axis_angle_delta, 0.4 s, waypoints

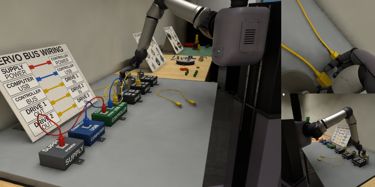R 443 -444 833, 0 0 -100, 79 -61 0, 20, tips 13 16 105, 13 62 105, 5 36 62, -8 34 55. Base. Camera 598 886 1209, -17 -93 -31, -98 18 0

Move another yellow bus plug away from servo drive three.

position: 0.0 0.0 -0.1; gripper: 1.2; thumb: 0.0 0.5 0.0; index: 0.0 -0.5 0.0; middle: 0.0 0.0 0.0; ring: 0.0 0.0 0.0
base: 0.0 0.0 0.0
